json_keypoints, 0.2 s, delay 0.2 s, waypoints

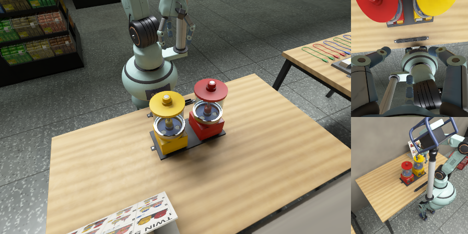R 205 54 422, 0 1 -100, -59 -81 -1, 90, tips 0 -53 147, 46 26 147, -46 27 146. Base. Camera 793 -185 718, -61 24 -76, 39 92 -3
{"arm": {"points": [204.3, 52.9, 542.1, 237.4, 97.9, 422.5, 172.4, 9.4, 421.6], "thumb": [0.0, -52.8, 146.8], "index": [45.7, 26.4, 146.6], "middle": [-45.8, 26.7, 146.2]}, "base": [0.0, 0.0, 0.000]}

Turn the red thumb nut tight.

{"done": true}
